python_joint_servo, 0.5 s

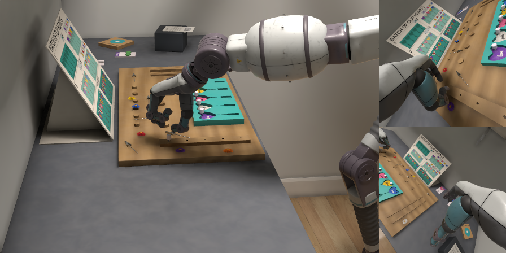R joints 26 143 -35 123 -22 7 153, 537 -546 283, 0 0 -100, 100 0 0, 119, tips 21 -14 152, 30 130 154, 6 130 155. L joints 104 31 -89 70 95 -41 -32, 913 62 59, 15 0 -99, -46 89 -7, 9, tips 24 -37 133, 26 -80 135, 9 -54 93. Torso joints 442. Camera 1542 1374 696, -43 -81 -40, -88 47 0
right.servo_j([0.456, 2.491, -0.608, 2.146, -0.391, 0.114, 2.671])
right.gripper.move(0.119)
right.move_thumb(0.021, -0.014, 0.152)
right.move_index(0.030, 0.130, 0.154)
right.move_middle(0.006, 0.130, 0.155)
left.servo_j([1.815, 0.539, -1.555, 1.226, 1.658, -0.713, -0.558])
left.gripper.move(0.009)
left.move_thumb(0.024, -0.037, 0.133)
left.move_index(0.026, -0.080, 0.135)
left.move_middle(0.009, -0.054, 0.093)
torso.move(0.442)

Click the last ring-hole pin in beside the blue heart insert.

left.servo_j([1.803, 0.535, -1.554, 1.217, 1.653, -0.705, -0.566])
left.gripper.move(0.010)
left.move_thumb(0.024, -0.037, 0.134)
